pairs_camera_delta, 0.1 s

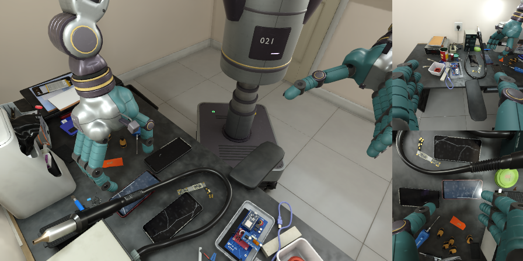R -200 87 664, 9 78 63, -65 52 -55, 124, tips 0 -77 232, 37 75 234, 0 75 234, -37 75 234. L 347 -39 583, -70 70 -16, -68 -57 47, 202, tips 0 120 232, 37 -117 234, 0 -117 234, -37 -117 234. Camera 646, 5 -70 -71

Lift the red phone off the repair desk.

R: position x=-2 y=+33 z=+8 rotation rx=+3.5 ry=-3.9 rz=+3.5 grip=+1 thumb thumb_x=+0 thumb_y=+0 thumb_z=+0 index index_x=+0 index_y=+0 index_z=+0 middle middle_x=+0 middle_y=+0 middle_z=+0 ring ring_x=+0 ring_y=+0 ring_z=+0 | L: position x=+0 y=+1 z=-1 rotation rx=-0.1 ry=-0.1 rz=+0.3
